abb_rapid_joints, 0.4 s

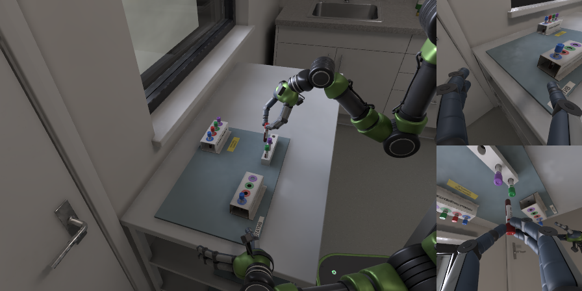R joints 12 -6 140 -4 -80 -126, 499 -251 179, 49 37 -79, -60 80 0, 7, tips 0 -12 145, 12 9 146, -12 14 146. L joints 15 15 82 67 -110 7, 619 144 80, 58 -71 -40, -80 -57 -16, 126, tips 0 75 145, 12 -74 147, -12 -74 147. Torso joints 645. Base. Camera 569 561 778, 10 -75 -65, -99 -9 -5
T_ROB_R: MoveAbsJ [11.7,-6.5,139.6,-4.3,-80.4,-125.9], vmax, fine, tool0;
T_ROB_R: g_MoveTo 6.6;
T_ROB_R: Set_thumb [0.0,-12.2,144.8];
T_ROB_R: Set_index [11.5,9.4,146.1];
T_ROB_R: Set_middle [-11.5,13.6,146.3];
T_ROB_L: MoveAbsJ [14.7,15.3,82.1,67.0,-110.3,7.5], vmax, fine, tool0;
T_ROB_L: g_MoveTo 126.1;
T_ROB_L: Set_thumb [0.0,75.0,145.2];
T_ROB_L: Set_index [11.5,-74.1,146.5];
T_ROB_L: Set_middle [-11.5,-74.1,146.5];
Set_torso [644.6];
Set_base [0.0,0.0,0.0];

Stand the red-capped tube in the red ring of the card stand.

T_ROB_R: MoveAbsJ [-8.0,-2.0,132.3,-15.1,-79.5,-115.1], vmax, fine, tool0;
T_ROB_R: g_MoveTo 0.0;
T_ROB_R: Set_thumb [0.0,0.0,139.3];
T_ROB_R: Set_index [11.5,0.3,142.5];
T_ROB_R: Set_middle [-11.5,2.6,142.3];
